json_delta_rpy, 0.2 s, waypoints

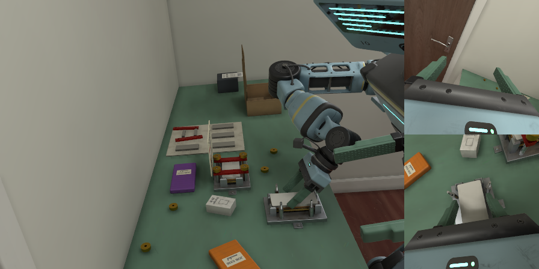R 431 -8 872, 66 0 -75, 0 -100 0, 64. L 430 491 1230, 98 -5 -18, 0 -96 27, 110. Base. Camera 571 881 1506, 8 -90 -43, -99 -4 -11

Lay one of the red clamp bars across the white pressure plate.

{"right": {"position": {"x": 7.6, "y": -13.1, "z": 44.2}, "rotation": {"roll": 0.2, "pitch": -0.6, "yaw": -0.3}}, "base": {"forward": -0.1, "left": 0.3, "turn_left": 0.0}}
